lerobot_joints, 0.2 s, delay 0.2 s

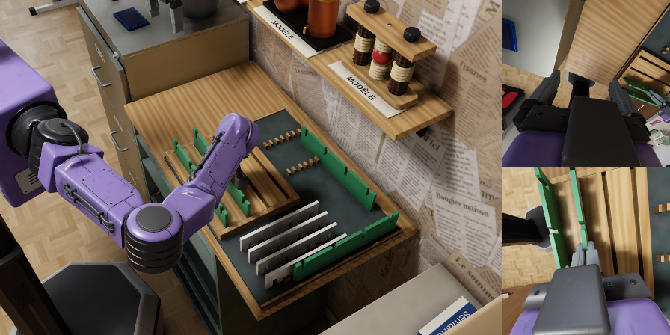R joints 64 94 105 122 -51 -74 -35, 405 -315 86, 11 44 -89, 97 -23 0, 8. L joints 141 2 40 74 2 -92 66, 537 40 284, 0 0 -100, 0 -100 0, 94. Torso joints 773. Base. Camera -134 -987 1019, 47 49 -74, 72 -69 0
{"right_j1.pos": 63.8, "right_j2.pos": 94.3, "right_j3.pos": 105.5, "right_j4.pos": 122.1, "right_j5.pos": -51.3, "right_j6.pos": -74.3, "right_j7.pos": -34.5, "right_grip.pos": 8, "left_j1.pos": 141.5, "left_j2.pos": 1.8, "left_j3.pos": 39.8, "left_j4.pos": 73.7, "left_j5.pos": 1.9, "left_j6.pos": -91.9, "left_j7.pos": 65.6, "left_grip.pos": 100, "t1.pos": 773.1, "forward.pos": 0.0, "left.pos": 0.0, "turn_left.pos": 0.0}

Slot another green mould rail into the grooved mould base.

{"right_j1.pos": 63.4, "right_j2.pos": 93.0, "right_j3.pos": 105.0, "right_j4.pos": 122.5, "right_j5.pos": -54.6, "right_j6.pos": -74.5, "right_j7.pos": -32.0, "right_grip.pos": 0, "left_j1.pos": 141.5, "left_j2.pos": 1.8, "left_j3.pos": 39.8, "left_j4.pos": 73.8, "left_j5.pos": 1.9, "left_j6.pos": -91.8, "left_j7.pos": 65.7, "left_grip.pos": 100, "t1.pos": 773.2, "forward.pos": -0.2, "left.pos": 0.0, "turn_left.pos": 0.0}
